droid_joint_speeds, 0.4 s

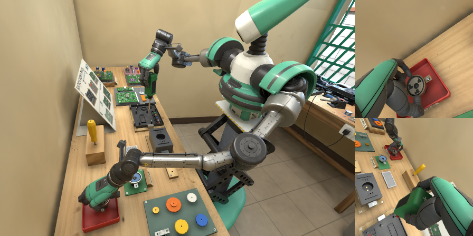R joints 56 56 -32 125 72 -86 19, 449 -163 285, 0 0 -100, 82 57 0, 36, tips 15 19 124, 23 70 125, 7 70 125, -10 43 56, -22 42 51. L joints 66 29 -64 54 49 -49 29, 692 225 33, -2 -5 -100, -100 -2 2, 30, tips 16 -16 108, 16 -78 108, 6 -45 62, -10 -43 56, -22 -42 50. Torso joints 266. Base. Camera 634 612 630, -34 -76 -55, -93 34 12

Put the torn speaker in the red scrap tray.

[0.00, 0.00, 0.00, 0.00, 0.00, 0.00, 0.00, 0.78, 0.000, 0.000, 0.000, 0.000, 0.000, 0.000, 0.000, 0.000, 0.000, 0.000, 0.000, 0.000, 0.000, 0.000, 0.000, 0.04, 0.06, 0.03, 0.13, 0.00, -0.11, 0.03, 0.58, -0.003, 0.017, 0.022, -0.003, -0.014, 0.024, 0.000, 0.004, 0.020, 0.001, 0.006, 0.011, 0.001, 0.007, 0.013, 0.000, 0.000, 0.000, 0.000]
